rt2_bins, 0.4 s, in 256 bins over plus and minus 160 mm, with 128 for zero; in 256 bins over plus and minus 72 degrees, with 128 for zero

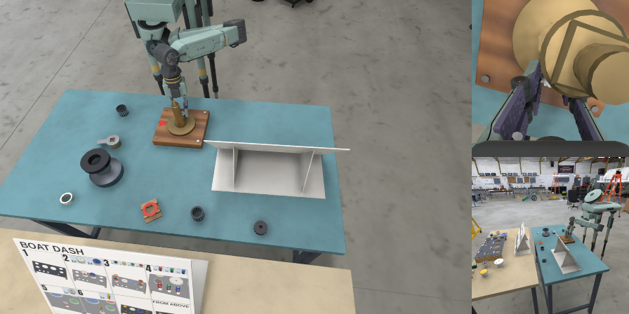R 549 168 70, 16 5 -99, 32 -95 0, 23. Base. Camera 1230 519 858, -52 -10 -85, -14 99 -3

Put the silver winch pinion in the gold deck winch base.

0 128 128 126 128 128 128 218 128 128 128
